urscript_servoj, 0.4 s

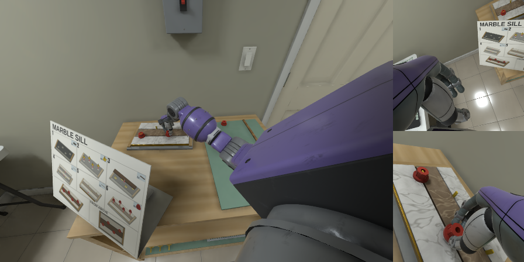R joints 52 33 -9 81 26 -71 14, 597 -367 54, -1 0 -100, 98 -20 -1, 16, tips 15 31 124, 24 64 125, 6 62 125, -10 41 59. L joints 142 17 -65 13 70 -115 -32, 558 293 503, -37 21 -91, -79 44 42, 30, tips 15 -24 125, 23 -69 125, 6 -69 125, -10 -40 66. Torso joints 460. Base. Head -49 41. Camera 129 -63 534, 50 -56 -66, -75 -66 0
servoj([0.9041, 0.5723, -0.1534, 1.4129, 0.4492, -1.2432, 0.2487]) # right
rq_move(211) # right
set_thumb([0.015, 0.031, 0.124]) # right
set_index([0.024, 0.064, 0.125]) # right
set_middle([0.006, 0.062, 0.125]) # right
set_ring([-0.010, 0.041, 0.059]) # right
servoj([2.4858, 0.2986, -1.1367, 0.2301, 1.2241, -2.0073, -0.5500]) # left
rq_move(176) # left
set_thumb([0.015, -0.024, 0.125]) # left
set_index([0.023, -0.069, 0.125]) # left
set_middle([0.006, -0.069, 0.125]) # left
set_ring([-0.010, -0.040, 0.066]) # left
set_torso([0.460])
set_base([0.000, 0.000, 0.0000])
set_head([-0.8474, 0.7214])

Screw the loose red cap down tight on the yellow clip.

servoj([1.0541, 0.3053, -0.1590, 1.2480, -0.2468, -1.6158, 1.1149]) # right
rq_move(251) # right
set_thumb([0.016, 0.043, 0.121]) # right
set_index([0.023, 0.057, 0.123]) # right
set_middle([0.006, 0.057, 0.123]) # right
set_ring([-0.010, 0.042, 0.056]) # right
servoj([2.4926, 0.2820, -1.1408, 0.1953, 1.2186, -1.9997, -0.5674]) # left
set_middle([0.006, -0.069, 0.126]) # left
set_head([-0.8448, 0.7205])
